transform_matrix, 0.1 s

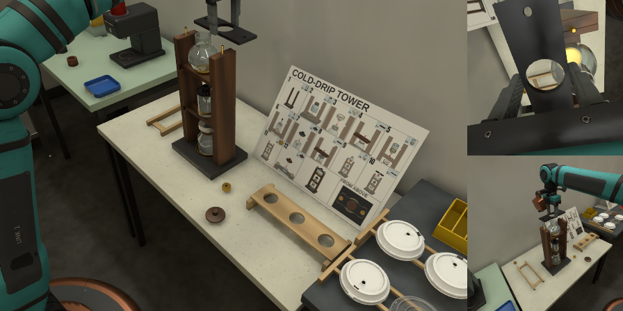R 734 -126 419, 0 0 -100, -95 31 -1, 58. Base. Camera -48 -600 804, 65 37 -67, 50 -87 0
matrix: -0.309 -0.951 0.004 0.734 -0.951 0.309 -0.003 -0.126 0.002 -0.005 -1.000 0.419; gripper: 0.058
base: 0.000 0.000 0.000

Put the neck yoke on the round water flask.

matrix: -0.309 -0.951 0.005 0.725 -0.951 0.309 -0.003 -0.114 0.002 -0.006 -1.000 0.418; gripper: 0.048
